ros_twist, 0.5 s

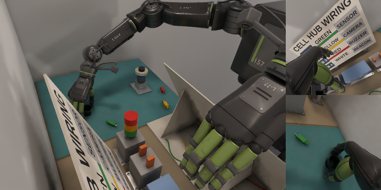R 605 -346 16, 1 0 -100, 77 64 1, 59, tips 15 10 124, 24 85 126, 6 84 125, -10 40 66, -21 39 59. L 518 149 323, 0 0 -100, -100 0 0, 96, tips 15 12 123, 21 -106 124, 4 -106 125, -13 -107 122, -28 -104 102. Base. Camera 729 247 588, -42 -65 -64, -86 50 6

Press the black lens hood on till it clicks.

right_twist: {linear: {x: 0.000, y: 0.000, z: 0.000}, angular: {x: 0.00, y: 0.00, z: 0.00}}
right_gripper: {position: 0.044}
right_thumb: {thumb_x: 0.000, thumb_y: 0.012, thumb_z: 0.000}
right_index: {index_x: 0.000, index_y: -0.017, index_z: 0.000}
right_middle: {middle_x: 0.000, middle_y: -0.016, middle_z: 0.000}
right_ring: {ring_x: 0.000, ring_y: 0.000, ring_z: 0.000}
right_little: {little_x: 0.000, little_y: 0.000, little_z: 0.000}
left_twist: {linear: {x: 0.000, y: 0.000, z: 0.000}, angular: {x: 0.00, y: 0.00, z: 0.00}}
left_gripper: {position: 0.096}
left_thumb: {thumb_x: 0.000, thumb_y: 0.000, thumb_z: 0.000}
left_index: {index_x: 0.000, index_y: 0.000, index_z: 0.000}
left_middle: {middle_x: 0.000, middle_y: 0.000, middle_z: 0.000}
left_ring: {ring_x: 0.000, ring_y: 0.000, ring_z: 0.000}
left_little: {little_x: 0.000, little_y: 0.000, little_z: 0.000}
cmd_vel: {linear: {x: 0.000, y: 0.000}, angular: {z: 0.000}}
